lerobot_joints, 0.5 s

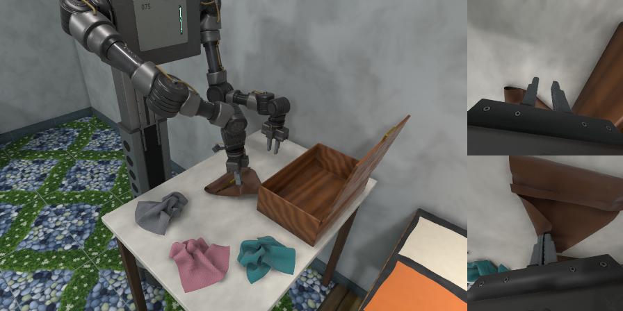R joints 64 -6 -107 59 -57 -20 125, 509 28 73, 14 7 -99, -46 89 0, 2. L joints 12 -3 11 91 -23 -103 -76, 480 277 92, 0 0 -100, 100 4 0, 26. Torso joints 946. Base. Camera 1098 -664 822, -55 61 -57, 72 69 4
{"right_j1.pos": 63.8, "right_j2.pos": -5.8, "right_j3.pos": -107.0, "right_j4.pos": 58.6, "right_j5.pos": -57.0, "right_j6.pos": -20.4, "right_j7.pos": 125.3, "right_grip.pos": 2, "left_j1.pos": 11.8, "left_j2.pos": -2.7, "left_j3.pos": 11.4, "left_j4.pos": 90.7, "left_j5.pos": -23.1, "left_j6.pos": -102.7, "left_j7.pos": -75.5, "left_grip.pos": 24, "t1.pos": 945.8, "forward.pos": 0.0, "left.pos": 0.0, "turn_left.pos": 0.0}

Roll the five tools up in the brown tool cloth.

{"right_j1.pos": 67.5, "right_j2.pos": -5.7, "right_j3.pos": -114.0, "right_j4.pos": 60.0, "right_j5.pos": -55.0, "right_j6.pos": -16.0, "right_j7.pos": 110.2, "right_grip.pos": 0, "left_j1.pos": 11.8, "left_j2.pos": -2.8, "left_j3.pos": 11.5, "left_j4.pos": 90.8, "left_j5.pos": -23.1, "left_j6.pos": -102.8, "left_j7.pos": -75.6, "left_grip.pos": 24, "t1.pos": 944.7, "forward.pos": 0.0, "left.pos": 0.0, "turn_left.pos": 0.0}
